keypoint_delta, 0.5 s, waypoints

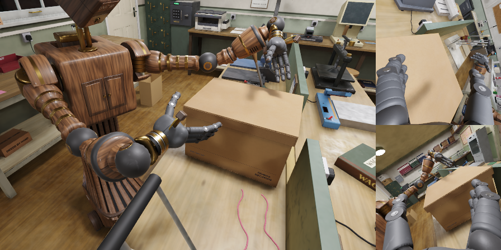R 29 320 533, 60 -5 80, 73 45 -51, 126, tips 0 -75 145, 23 74 147, 0 74 147, -23 74 147. L 370 293 856, -12 57 -82, -69 -64 -35, 126, tips 0 75 145, 23 -74 147, 0 -73 147, -23 -74 146. Camera 1506, 2 56 83, 100 -3 0

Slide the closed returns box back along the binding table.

R386480430509522503510487480t500500500i500500500m500499500r500500500 L475518336572630532571511634t500501500i500500500m500500500r500500500
